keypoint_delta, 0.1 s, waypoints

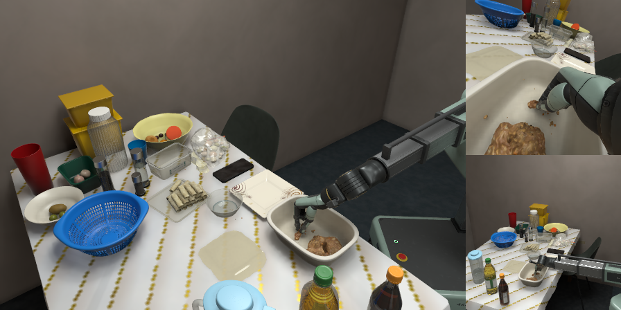R 178 831 805, -22 95 -22, -72 0 69, 0, tips 16 39 126, 16 53 126, 6 44 67, -10 42 60. Camera 1614, -3 56 83, 100 5 0

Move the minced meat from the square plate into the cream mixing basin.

R499507500501499500501499500t499509497i501491497m500500499r500500500
